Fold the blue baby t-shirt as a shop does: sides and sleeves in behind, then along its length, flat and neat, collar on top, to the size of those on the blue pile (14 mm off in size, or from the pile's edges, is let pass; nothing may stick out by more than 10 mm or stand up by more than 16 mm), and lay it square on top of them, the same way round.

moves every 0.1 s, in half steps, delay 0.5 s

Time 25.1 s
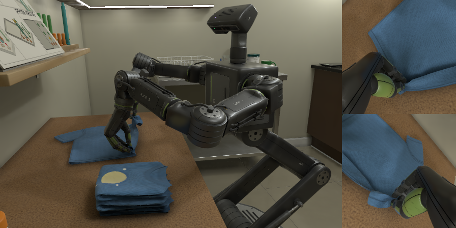C517 R454580510519598505406519473000t515531623i520545624m503544624r488547622l473549609e467542590 L460590455540591511587458525000t512460624i521452625m502451625r488453622l472451609e519557409

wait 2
R492498497501500497500
R480498494502500495500
R475498494503500492500
R475500494503500492500
R477502493502500495500
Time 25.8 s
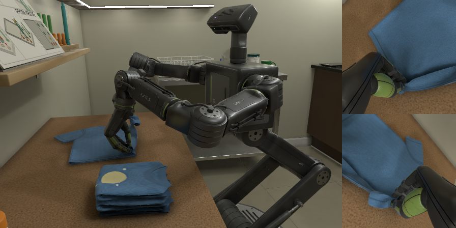C517 R452580510520598505406521473000t515531623i520545624m503544624r488547622l473549609e467542589 L460590455540591511587458524000t512460624i521452625m502451625r488453622l472451609e519557409

R480504494502500495500
R480504496501500493500
R480506496501500493500
R480508496502500495500
R482508495502500495500
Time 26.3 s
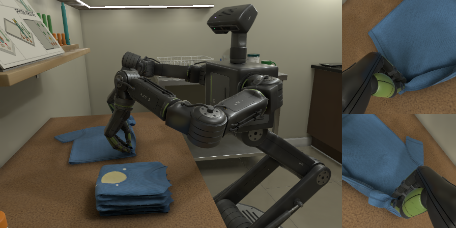C517 R446580508526596508407527473000t515531623i520545624m503544624r488547622l473549609e466542586 L460590455540591511587458525000t512460624i521452625m502451625r488453622l472451609e519557409

R485508496500500496500
R487510495500500496500
R488510497502500495500
R488510499502500495500
R490512498
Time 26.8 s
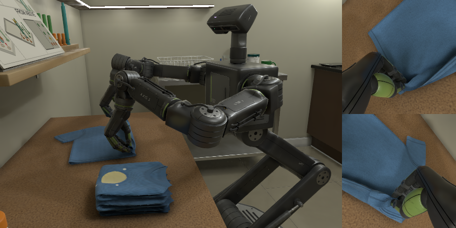C517 R441582507531595509409533474000t515531623i520545624m503544624r488547622l473549609e466543583 L460590455540591511587458524000t512460624i521452625m502451625r488453622l472451609e519557409

R492512497501500497500
R493510499502500495500
R494510501
R496510500501500497500
R497508499501502497500
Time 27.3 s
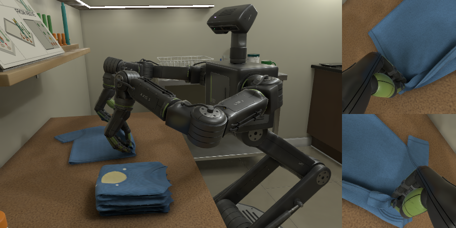C517 R437585506536593510411538474000t515531623i520545624m503544624r488547622l473549609e465544579 L460590455540591511587458524000t512460624i521452625m502451625r488453622l472451609e519557409

hold
R502500499
hold
hold
hold
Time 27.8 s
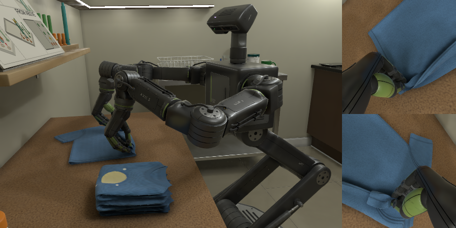C517 R435589506540591511413542475000t515531623i520545624m503544624r488547622l473549609e465546577 L460590455540591511587458525000t512460624i521452625m502451625r488453622l472451609e519557409

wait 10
L500498500499500503500t506468484i498516492m503507496r500498500l500498500
L500498500497500508500t504486493i500501498m502498498r500493500l498491501
L500498500497500512500t503509499i500485501m501487500r499484500l499481501
L500498500497500512500t502517501i500481501m501484500r500482500l500480500
L497498499495500513500t502520501i499482500m501485500r501488500
L497498499496500515500t500512501m501490500r501491500l501494499
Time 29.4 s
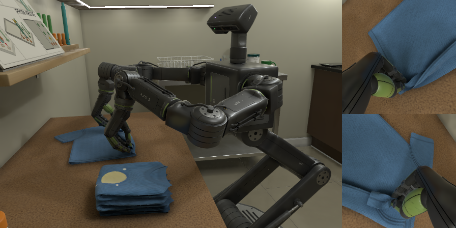C517 R434589505540591511413542476000t515531623i520545624m503544624r488547622l473549609e465546577 L460590455540591511588459525000t513460624i521452625m502451625r488453622l472451609e519557409

L497498499496500515500t500504500i500496499l501497499
L497498499496500515500
L497498499495500513500t500499500
L500498500497500512500
L500498500497500512500
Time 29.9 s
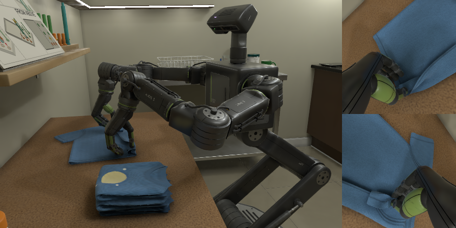C517 R434589505540591511413542476000t515531623i520545624m503544624r488547622l473549609e465546577 L458591454528596508592471526031t515477624i521430625m504432625r488433622l472429610e522558407

L500498500498500510500
hold
hold
L500498500
hold
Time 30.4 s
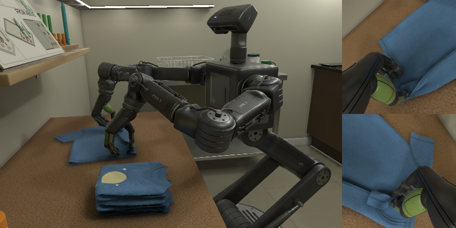C517 R434589505540591511413542476000t515531623i520545624m503544624r488547622l473549609e465546577 L457591454515599504595484527032t515477624i521430625m504430625r488430622l473427609e524559405

hold
hold
L505498502496500511500
L507498501493500519500
L508500498493498523500
L509500500492500526500
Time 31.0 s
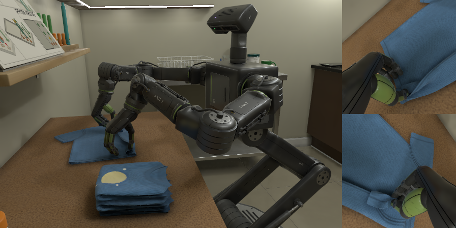C517 R434589505540591511413542476000t515531623i520545624m503544624r488547622l473549609e465546577 L457591454514599504595486527032t515477624i521430625m504430625r488430622l473427609e525559404

L509500500492500526500
L507500501495500522500
L500500500497500512500
L493500499
R501498502 L489500496
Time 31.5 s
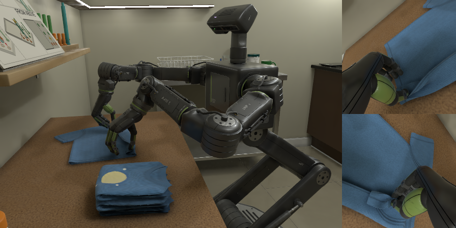C517 R435589505540591511413542475000t515531623i520545624m503544624r488547622l473549609e465546577 L457591454497600499596504527032t515477624i521430625m504429625r488430622l473427609e529561402

L489500496
L488498499
L488498499
L490498498
L490498498e499494498
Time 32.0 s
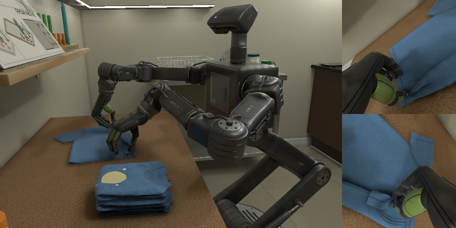C517 R434589505540591511413542475000t515531623i520545624m503544624r488547622l473549609e465546577 L456592453486599496595514527032t515477624i521430625m504429625r488430622l473427609e530563401

L489498496
L491498495t500499500
L496500500
hold
hold
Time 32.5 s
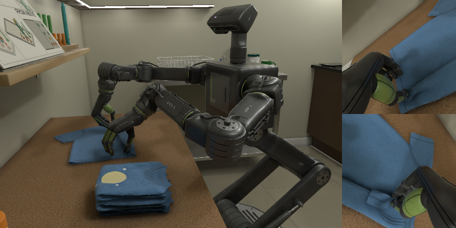C517 R434589505540591511413542476000t515531623i520545624m503544624r488547622l473549609e465546577 L453592452487599496595514527032t515477624i521430625m504429625r488430622l473427609e529563401

hold
L497498499t500501500
L492498497
L490498498
L490498498
L490498498t500499500
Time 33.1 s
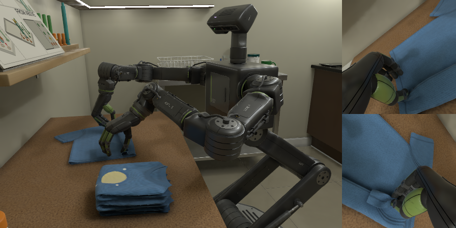C517 R434589506540591511413542476000t515531623i520545624m503544624r488547622l473549609e465546577 L451592452487599496595514527031t515476624i521430625m504429625r488430622l473427609e529562402

L490498498
L491498500
L490498498
L490498498
L490498498
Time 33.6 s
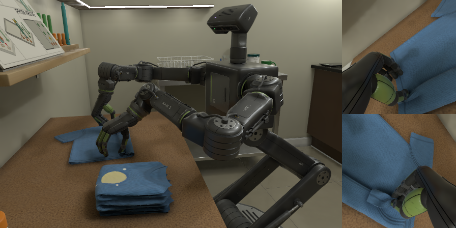C517 R434589506540591511413542476000t515531623i520545624m503544624r488547622l473549609e465546577 L448592451487599496595514527033t515477624i521430625m504429625r488430622l473427609e528562402

L488496497500500500500
L485492496501500497500
L485488496t500499500
L485484496501500497500
L485480496501500497500
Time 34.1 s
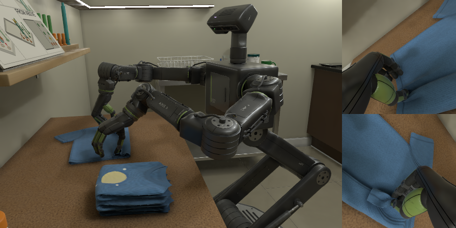C517 R434589506540591511413542476000t515531623i520545624m503544624r488547622l473549609e465546577 L445592450487599496595514527032t515477624i521430625m504429625r488430622l473427609e527562403

L487478495
L493484499t500501500
L500492500500500500500
hold
hold
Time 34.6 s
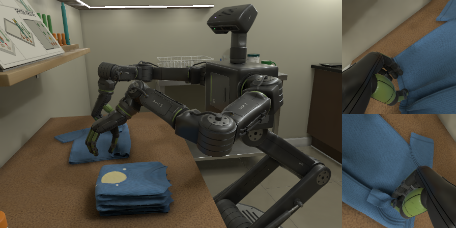C517 R434589505540591511413542475000t515531623i520545624m503544624r488547622l473549609e465546577 L441589449489599497596511527031t515476624i521430625m504429625r488430622l473427609e524560405

L503498501
L511496504
L520494506499500503500
L525492506498500505500
L528492507498500505500
L530494508498500505500
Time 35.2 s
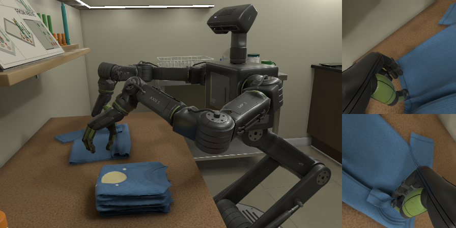C517 R434589505540591511413542475000t515531623i520545624m503544624r488547622l473549609e465546577 L440587448490599497596511527032t515477624i521430625m504429625r488430622l473427609e523560406

L531496510498500505500e515496486
L530500508498500505500
L528502507498500505500
L523508507500500504500
L520512504500500504500
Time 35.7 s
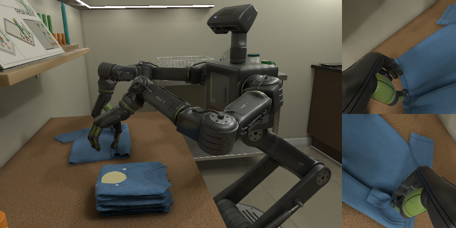C517 R434589506540591511413542475000t515531623i520545624m503544624r488547622l473549609e465546577 L445586450486599496595515527032t515477624i521430625m504429625r488430622l473427609e527560403

L515514504498500505500
L511516504498500505500
L506516504498500505500
L505514502
L505508502
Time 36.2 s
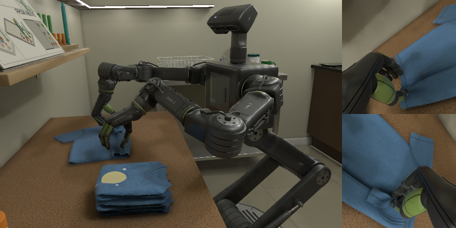C517 R434589506540591511413542476000t515531623i520545624m503544624r488547622l473549609e465546577 L452587451481598495594520527032t515477624i521430625m504429625r488430622l473427609e530561400

L505502502
L508500503
L511500504t500501500
L512498506
L512498506
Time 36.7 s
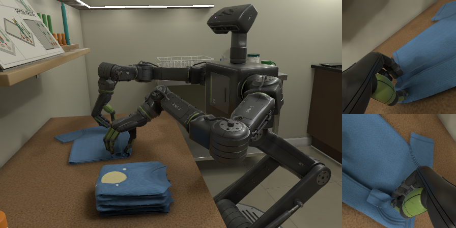C517 R434589505540591511413542476000t515531623i520545624m503544624r488547622l473549609e465546577 L454592452477597493593524526032t515476624i521430625m504429625r488430622l473427609e532564400

L512498507
L512498506
L512498506
L511498504
L509498505t500502500
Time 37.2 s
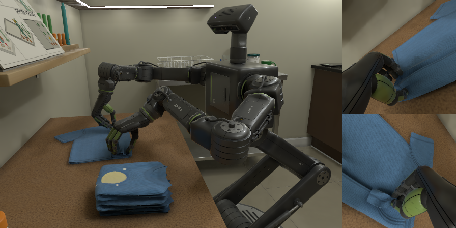C517 R434589505540591511413542476000t515531623i520545624m503544624r488547622l473549609e465546577 L456592453477597493593524526031t515475624i521430625m504429625r488430622l473427609e532564399

L506498504
Lt500502501
L503498501
hold
L503498501
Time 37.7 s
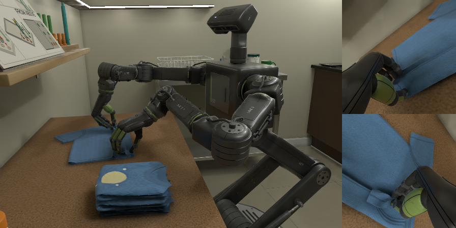C517 R434589505540591511413542475000t515531623i520545624m503544624r488547622l473549609e465546577 L459592454477597493593524526031t515476624i521430625m504429625r488430622l473427609e533565399

Rt503531487m502494496
R502498499499498503500t502522493i499494497m501502499r499507501l498506501 L502494495
R502496499497498508500t500502499i501516503m500518502r499517501l497516501 L499488489
R501496502496500511500t500487501i501527502m500525502r499525501l499524501 L497490488t500501500
R501496502497502512500t500482502i501525500m501525501r500518500l501522499 L493494490t500499499
R500496500496500515500i500517499r501508499 L488496493
R500496500496500515500t500495500i500506499r501506499l502506499 L487496495
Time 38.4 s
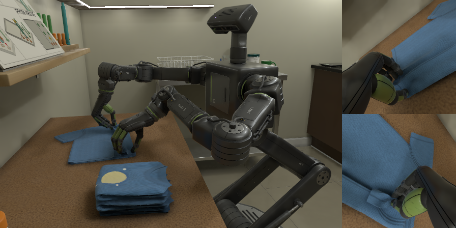C517 R434589505540591511412541475000t515532623i520546624m503545624r487548622l472550610e465546577 L459592454477597493593524526032t515477625i521430625m504429625r488430622l473427609e533564399

R500496500496500515500 L488498497
R502496499494500516500 L488498497
R502496499495500518500 L488498497
R502498499495500518500 L488498497
R500498500494500516500 L488498497
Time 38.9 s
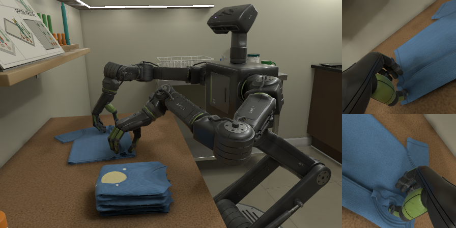C517 R434589505528596508408529474042t515518625i521575625m504574625r487572622l472577609e465546581 L457591451477597493594524526032t515476624i521430625m504429625r488430622l473427609e534564398

R501498502496500515500 L488498497e495492503
R503496501495500513500 L488498497
R502496499497500512500 L488498497
R500498500496500511500 L488498497
R502498499497500508500 L488498497
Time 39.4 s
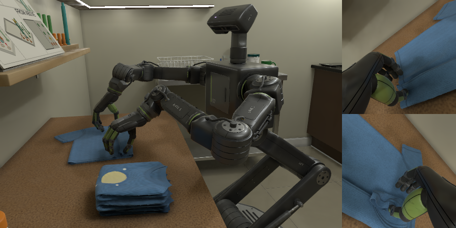C517 R433588504512599503405513473041t515519624i521575625m504575625r487576622l473578609e466547585 L453591450477597493593524526032t515476624i521430625m504429625r488430622l473427609e533564399

R503498501498500505500 L488498497
L488498497
L489498496
L488496497
L485494496501500497500
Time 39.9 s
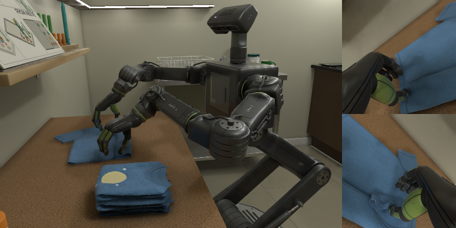C517 R432588504501600500404501473041t515519624i521575625m504575625r487576622l473578609e466547587 L449591449477597493593524526032t515476624i521430625m504429625r488430622l473427609e531563400

L485492496502500495500
L485486496503500492500
L483482497502500490500
L481478498502500490500
L484474499501500493500
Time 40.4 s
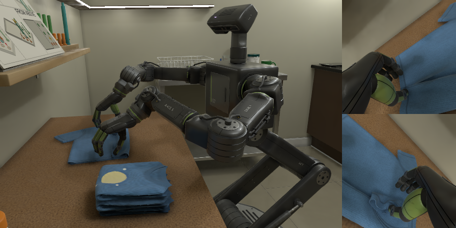C517 R432588504500600500404500472041t515519624i521575625m504575625r487576622l473578609e466547587 L445591448477597494594523526032t515476624i521430625m504429625r488430622l473427609e530563401

L491482500
hold
L502498499
hold
L502498499502500499500
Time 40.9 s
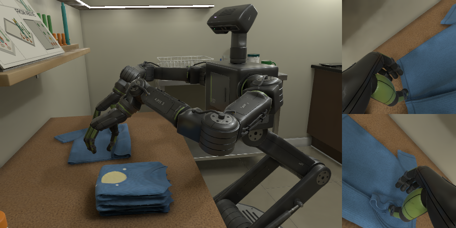C517 R432588504500600500404500472041t515519624i521575625m504575625r487576622l473578609e466547587 L440586447486599496595514527032t515476624i521430625m504429625r488430622l473427609e525559404

hold
R502494499501500502500 L507498501
R504488500500500504500 L515498504499500503500
R509484500497500508500 L521498508497500504500
R512482501497500508500 L527498509497500504500
R513482500498500510500 L529498510500500504500
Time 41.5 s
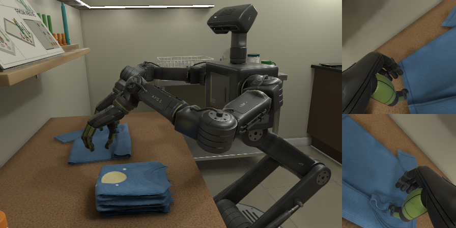C517 R432588504500600500404500472041t515519624i521575625m504575625r487576622l473578609e466547587 L440585447487599497595514527032t515476624i521430625m504429625r488430622l473427609e525559404

R518484500496500511500 L532498507500500504500
R521490501496500511500 L532502507500500504500e515496489
R522494500496500511500 L531506510500500504500e512500492
R522500500496500511500 L528506509498500505500
R521506501499500512500 L524510509
